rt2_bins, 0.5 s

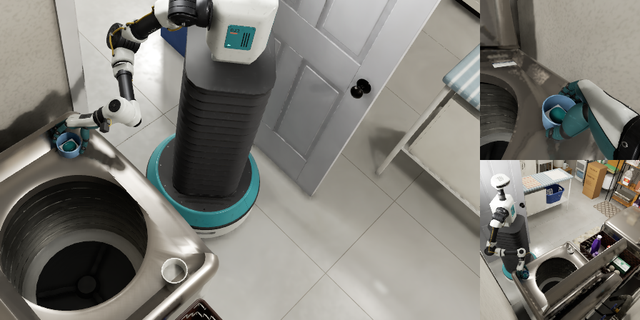R 318 -526 33, 42 -33 -84, -25 -94 24, 75, tips 15 2 125, 21 93 126, 4 90 125, -12 88 122, -28 89 109. Camera 1256 -222 1641, -50 15 -86, 0 99 17

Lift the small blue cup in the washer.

0 129 129 139 128 128 128 113 129 142 126 127 119 128 128 122 127 128 128 128 128 128 128
